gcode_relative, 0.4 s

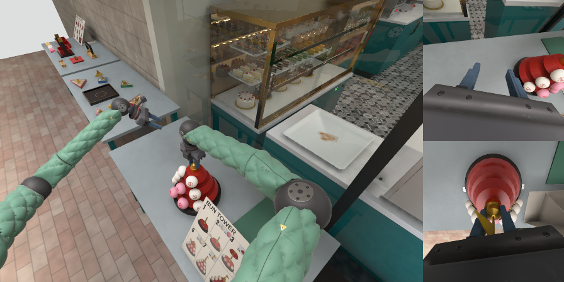R 804 156 245, 0 0 -100, -15 -99 0, 28. L 914 460 287, 54 -54 -64, -71 -71 0, 56. Base. Camera 313 -254 998, 61 39 -69, 53 -85 -1

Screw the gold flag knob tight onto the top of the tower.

T1 G91 G1 X0.0 Y0.3 Z-0.2 A0.0 B-0.1 C-44.4 S0.0
